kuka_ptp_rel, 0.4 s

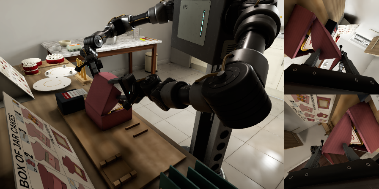R joints 69 43 -89 86 -28 41 -28, 543 -118 189, -8 94 -33, -20 -34 -92, 71. L joints 69 42 -111 121 15 -24 -13, 492 36 189, 49 -81 -33, 36 -15 92, 70. Torso joints 778. Base. Camera 626 727 528, -31 -83 -46, -94 34 1

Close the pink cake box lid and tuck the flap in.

R: PTP_REL {A1 -6.08, A2 3.68, A3 -3.47, A4 3.75, A5 12.80, A6 -1.74, A7 -15.57}
R: GRIP(70.3)
L: PTP_REL {A1 -12.98, A2 -2.66, A3 0.21, A4 -0.70, A5 16.45, A6 -0.84, A7 -32.99}
L: GRIP(69.5)
SET_torso({t1 -1.5})
